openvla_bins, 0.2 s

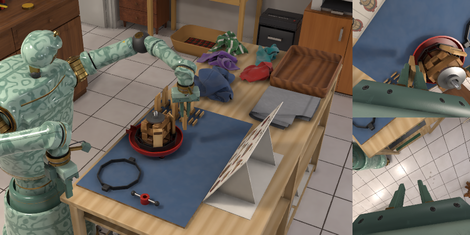R -337 220 1435, 0 82 58, 71 41 -57, 34. L 37 -17 1987, 0 81 59, -99 7 -9, 13. Base. Camera 1297, 1 -82 -57

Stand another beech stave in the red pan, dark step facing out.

128 128 128 128 128 128 79 113 139 121 128 157 151 1 128 128 128
